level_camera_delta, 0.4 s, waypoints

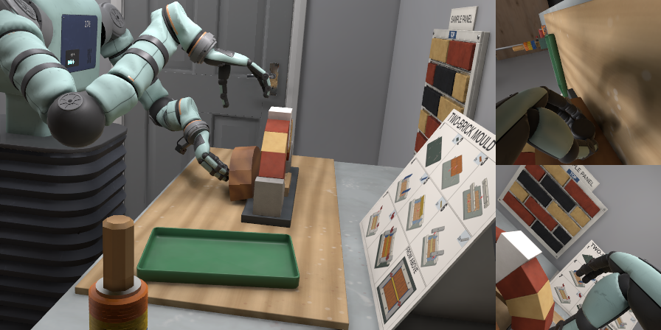R 6 155 1047, 34 94 2, 94 -34 -9, 74, tips 13 -4 104, 18 82 106, 3 82 105. L -28 357 1162, 80 60 -11, 13 0 99, 21, tips 13 -21 104, 18 -56 105, 3 -53 105. Base. Camera 1268, 2 27 96, 100 -6 0

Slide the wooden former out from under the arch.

R500500500500500500499t500500500i500500500m500500500 L498514500499500494485t500498499i500502500m500501500 B500500500
